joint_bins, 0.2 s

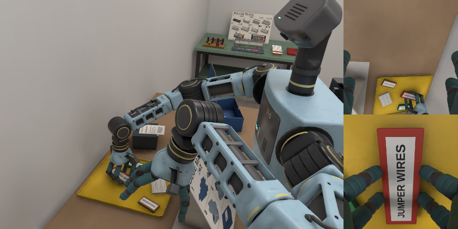R joints 69 20 -88 55 77 -74 -20, 572 -152 22, 0 0 -100, 55 83 0, 39, tips 19 -27 130, 19 28 130, -19 28 130, -19 -27 131. L joints 128 77 -104 138 -85 89 60, 391 249 329, 35 0 -94, 94 0 35, 112, tips 18 66 131, 19 -65 131, -19 -66 131, -19 66 131. Torso joints 739. Base. Camera 335 701 795, 5 -87 -49, -100 -8 4

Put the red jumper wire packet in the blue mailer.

142 137 126 147 136 117 136 55 128 128 128 128 128 128 128 128 128 128 128 128 128 128 128 129 128 128 128 255 128 128 128 128 128 128 128 128 128 128 128 128 129 128 128 128
